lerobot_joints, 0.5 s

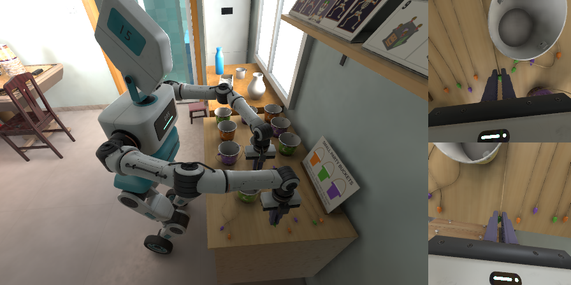R joints 97 17 -116 43 -70 79 -84, 637 -227 54, 2 -4 -100, 95 30 1, 10. L joints 95 1 -104 54 -79 83 -24, 556 12 54, -1 4 -100, -97 -23 0, 10. Torso joints 268. Base. Camera 507 -621 799, -18 72 -67, 98 21 -4
{"right_j1.pos": 97.3, "right_j2.pos": 16.8, "right_j3.pos": -116.1, "right_j4.pos": 43.0, "right_j5.pos": -70.0, "right_j6.pos": 79.0, "right_j7.pos": -84.4, "right_grip.pos": 8, "left_j1.pos": 94.8, "left_j2.pos": 0.7, "left_j3.pos": -104.1, "left_j4.pos": 54.5, "left_j5.pos": -78.9, "left_j6.pos": 83.3, "left_j7.pos": -24.3, "left_grip.pos": 8, "t1.pos": 267.6, "forward.pos": 0.0, "left.pos": 0.0, "turn_left.pos": 0.0}

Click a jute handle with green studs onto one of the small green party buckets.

{"right_j1.pos": 109.5, "right_j2.pos": 16.4, "right_j3.pos": -113.9, "right_j4.pos": 44.9, "right_j5.pos": -64.4, "right_j6.pos": 90.9, "right_j7.pos": -61.8, "right_grip.pos": 0, "left_j1.pos": 105.1, "left_j2.pos": -2.2, "left_j3.pos": -96.1, "left_j4.pos": 52.2, "left_j5.pos": -74.3, "left_j6.pos": 94.0, "left_j7.pos": -43.0, "left_grip.pos": 0, "t1.pos": 265.9, "forward.pos": 0.0, "left.pos": 0.0, "turn_left.pos": 0.0}
